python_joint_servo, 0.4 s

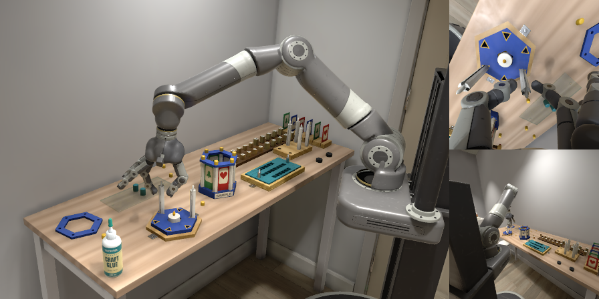R joints 8 46 45 80 -58 76 10, 681 220 106, 8 0 -100, 98 19 8, 27, tips 0 -26 175, 30 118 163, 0 24 178, -30 120 161. Torso joints 646. Base. Camera 173 1352 788, 25 -88 -40, -96 -29 4
arm.servo_j([0.132, 0.806, 0.784, 1.388, -1.013, 1.323, 0.179])
arm.gripper.move(0.027)
arm.move_thumb(0.000, -0.026, 0.175)
arm.move_index(0.030, 0.118, 0.163)
arm.move_middle(0.000, 0.024, 0.178)
arm.move_ring(-0.030, 0.120, 0.161)
torso.move(0.646)
base.move(0.000, 0.000, 0.000)

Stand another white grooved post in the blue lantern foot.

arm.servo_j([0.134, 0.802, 0.785, 1.386, -1.012, 1.328, 0.173])
arm.move_index(0.030, 0.125, 0.157)
arm.move_ring(-0.030, 0.124, 0.157)
